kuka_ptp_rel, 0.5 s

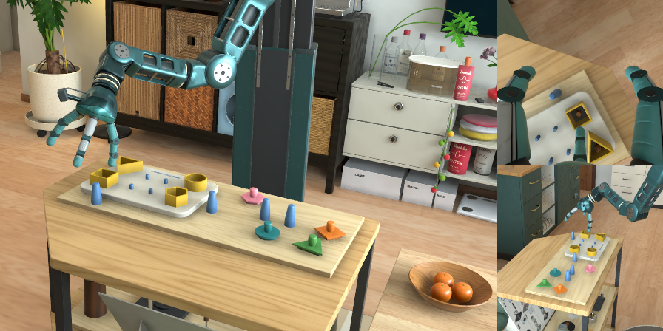R joints 52 22 86 42 -72 102, 470 -398 112, 29 -26 -92, -92 -33 -20, 148, tips 0 -84 153, 73 42 152, -73 42 152. Torso joints 702. Base. Camera 1721 159 647, -92 -12 -38, -16 98 7

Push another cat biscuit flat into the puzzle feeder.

PTP_REL {A1 6.82, A2 -8.67, A3 11.81, A4 0.24, A5 -3.24, A6 1.13}
